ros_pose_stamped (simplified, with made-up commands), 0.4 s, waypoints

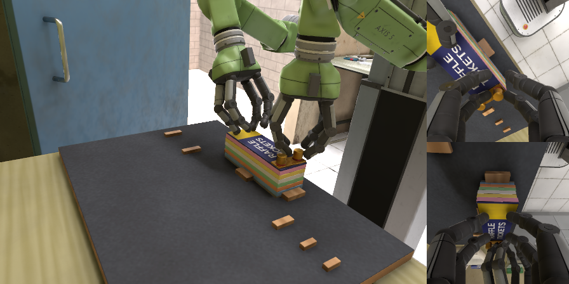R 470 9 999, -3 51 -86, -100 -6 0, 24, tips 18 -20 146, 18 20 146, -18 20 147, -18 -20 147. L 443 112 995, 0 1 -100, -79 61 0, 18, tips 18 17 146, 18 -17 147, -18 -17 146, -18 17 147. Base. Camera 838 465 1235, -48 -76 -43, -86 51 6
right_pose: {position: {x: 0.4697, y: 0.0085, z: 0.9985}, orientation: {x: -0.702, y: 0.662, z: 0.193, w: 0.180}}
right_gripper: {position: 0.0243}
right_thumb: {thumb_x: 0.0179, thumb_y: -0.0200, thumb_z: 0.1463}
right_index: {index_x: 0.0184, index_y: 0.0203, index_z: 0.1464}
right_middle: {middle_x: -0.0184, middle_y: 0.0195, middle_z: 0.1465}
right_ring: {ring_x: -0.0184, ring_y: -0.0196, ring_z: 0.1465}
left_pose: {position: {x: 0.4427, y: 0.1121, z: 0.9946}, orientation: {x: -0.442, y: 0.897, z: 0.003, w: 0.001}}
left_gripper: {position: 0.0180}
left_thumb: {thumb_x: 0.0183, thumb_y: 0.0170, thumb_z: 0.1462}
left_index: {index_x: 0.0184, index_y: -0.0170, index_z: 0.1466}
left_middle: {middle_x: -0.0184, middle_y: -0.0172, middle_z: 0.1464}
left_ring: {ring_x: -0.0184, ring_y: 0.0166, ring_z: 0.1468}
base: {forward: 0.0000, left: 0.0000, turn_left: 0.000}

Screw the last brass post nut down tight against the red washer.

right_pose: {position: {x: 0.4685, y: 0.0086, z: 0.9923}, orientation: {x: -0.702, y: 0.662, z: 0.193, w: 0.181}}
right_gripper: {position: 0.0300}
right_index: {index_x: 0.0184, index_y: 0.0254, index_z: 0.1485}
right_middle: {middle_x: -0.0184, middle_y: 0.0198, middle_z: 0.1470}
right_ring: {ring_x: -0.0184, ring_y: -0.0198, ring_z: 0.1470}
left_pose: {position: {x: 0.4585, y: 0.1073, z: 0.9946}, orientation: {x: -0.782, y: 0.623, z: 0.002, w: 0.001}}
left_gripper: {position: 0.0034}
left_thumb: {thumb_x: 0.0183, thumb_y: 0.0098, thumb_z: 0.1462}
left_index: {index_x: 0.0184, index_y: -0.0083, index_z: 0.1467}
left_middle: {middle_x: -0.0184, middle_y: -0.0150, middle_z: 0.1466}
left_ring: {ring_x: -0.0184, ring_y: 0.0152, ring_z: 0.1461}
base: {forward: -0.0002, left: -0.0001, turn_left: 0.000}
